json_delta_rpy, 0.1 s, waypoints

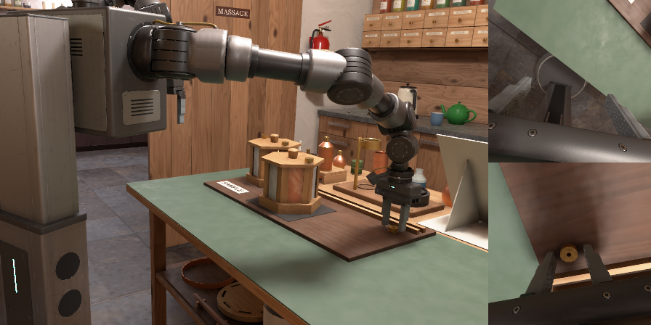R 487 -662 837, 0 0 -100, 42 91 0, 42. L 317 -3 1076, 0 0 -100, 0 -100 0, 110. Base. Camera -670 -883 1252, 83 50 -23, 52 -85 3

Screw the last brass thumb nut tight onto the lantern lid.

{"right": {"position": {"x": -0.7, "y": -0.1, "z": -9.3}, "rotation": {"roll": -0.3, "pitch": -0.2, "yaw": -0.2}, "grip": 0.03}, "left": {"position": {"x": 0.0, "y": 1.0, "z": 0.2}}}
